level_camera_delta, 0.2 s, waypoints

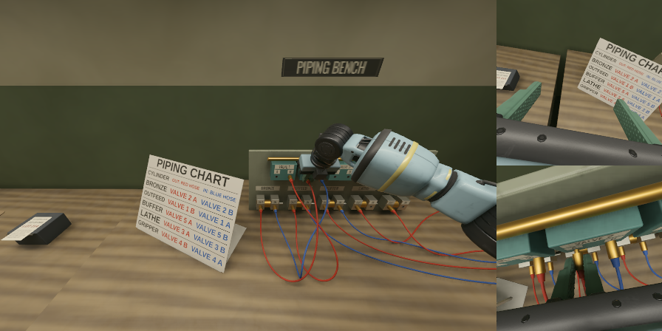R 217 336 498, 0 87 49, 100 1 -1, 14. L -516 153 191, 9 55 83, 99 0 -11, 110. Base. Camera 1404, 0 49 87, 100 0 0

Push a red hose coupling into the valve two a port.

R501500508501500500486 L500500501 B500500500
